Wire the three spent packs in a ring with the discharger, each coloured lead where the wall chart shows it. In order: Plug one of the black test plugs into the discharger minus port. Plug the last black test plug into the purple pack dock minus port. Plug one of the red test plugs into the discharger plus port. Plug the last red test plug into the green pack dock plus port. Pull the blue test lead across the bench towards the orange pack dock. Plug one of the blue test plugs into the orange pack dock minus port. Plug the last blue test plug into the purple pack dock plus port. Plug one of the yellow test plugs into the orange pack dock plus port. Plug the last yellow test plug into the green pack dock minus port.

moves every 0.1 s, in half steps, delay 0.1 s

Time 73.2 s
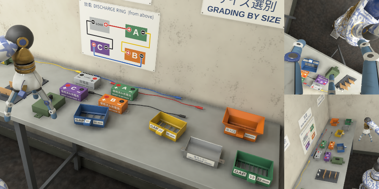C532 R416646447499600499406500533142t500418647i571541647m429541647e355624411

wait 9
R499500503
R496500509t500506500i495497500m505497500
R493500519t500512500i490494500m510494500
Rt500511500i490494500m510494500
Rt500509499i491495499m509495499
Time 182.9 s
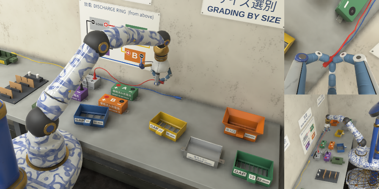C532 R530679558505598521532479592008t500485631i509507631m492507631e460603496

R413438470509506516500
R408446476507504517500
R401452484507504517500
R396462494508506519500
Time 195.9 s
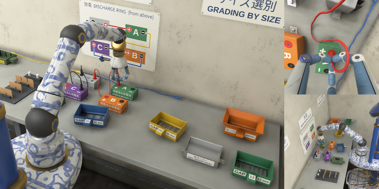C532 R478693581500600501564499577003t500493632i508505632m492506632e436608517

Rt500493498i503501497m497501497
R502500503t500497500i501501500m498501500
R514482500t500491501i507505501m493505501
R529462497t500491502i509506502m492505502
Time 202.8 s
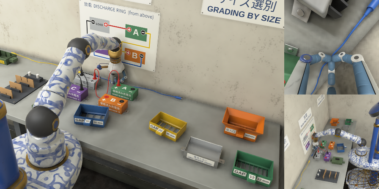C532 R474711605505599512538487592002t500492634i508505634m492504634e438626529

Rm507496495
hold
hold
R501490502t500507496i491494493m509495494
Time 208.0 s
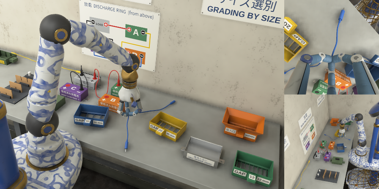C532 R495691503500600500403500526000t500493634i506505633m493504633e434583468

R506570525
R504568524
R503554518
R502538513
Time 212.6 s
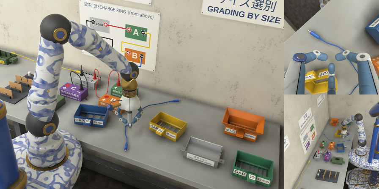C532 R496695493503600495501505600023t500481632i516509633m483509633e434583469

R499500474501572494500
R498502477501572494500
R498502477501572494500
R499502474500572493500
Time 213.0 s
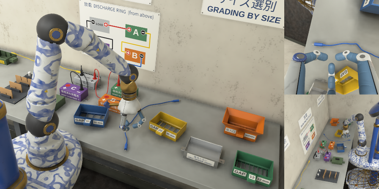C532 R497695486505600494553503585023t500481632i516509633m483509633e432582467

R499500474500572493500
R497500475501574492500
R497500475501572492500
R498502480501562494500
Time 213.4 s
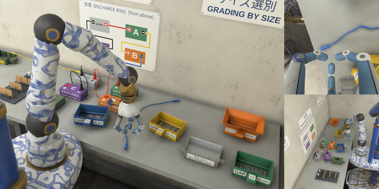C532 R497694481506599492586499551023t500481632i516509633m483509633e431582465

R500502486501546494500
R498502494500528497500
R497500500
R497502502500502500500
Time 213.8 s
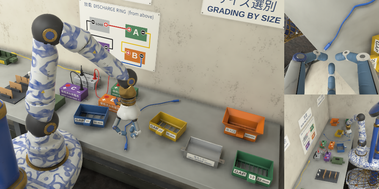C532 R497694476507599490599494511023t500481632i516509633m483509633e430581464

R498502504
hold
hold
hold
R494488499499510498500
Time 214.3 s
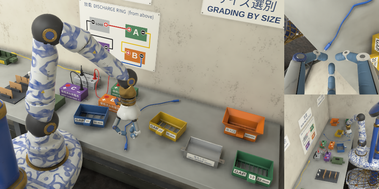C532 R497694476507599490599494510023t500481632i516509633m483509633e430581464

R491480497499518498500
R491508497500520500500
R492542499498516501500
R496550501
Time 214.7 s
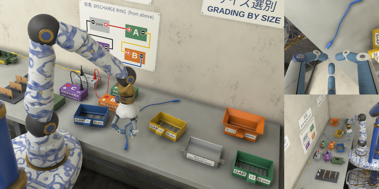C532 R496692475507599490600493501023t500481632i516509633m483509633e429581463

R496540501500504500500
R497522502
hold
R496502505
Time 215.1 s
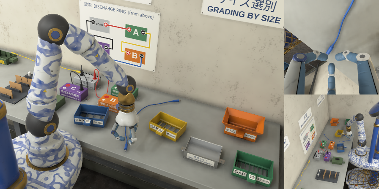C532 R496701474505599489600494495023t500481632i516509633m483509633e433582467

hold
R498502504
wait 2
R498510504
R498520504500498500500
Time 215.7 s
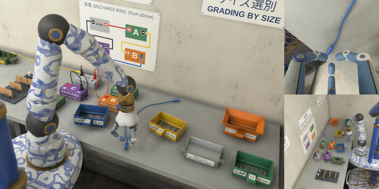C532 R496701474506599489600494495023t500481632i516509633m483509633e433582467

R498530504
R498536504
R498532504
R498522504
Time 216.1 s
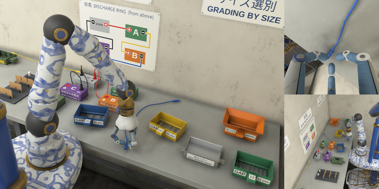C532 R496706474506599489600494496023t500481632i516509633m483509633e437584471

R497512502
hold
hold
hold
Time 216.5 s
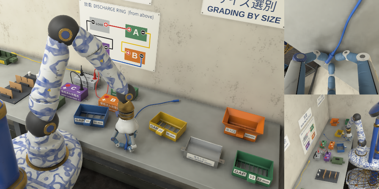C532 R496710474506599489600494496023t500481632i516509633m483509633e439584472

hold
hold
hold
R498500504
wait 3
R496504505
R497506507
R499508506
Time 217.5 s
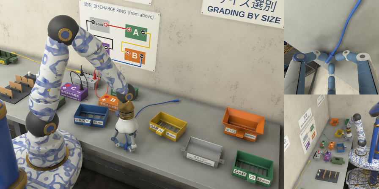C532 R496710474506599489600494496023t500481632i516509633m483509633e439584472

R498508504
R497506502
R497506502
R498500504
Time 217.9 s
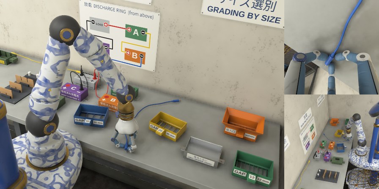C532 R496711474506599489600494496022t500481632i516509633m483509633e440585473

R498500504t500500501
hold
hold
hold
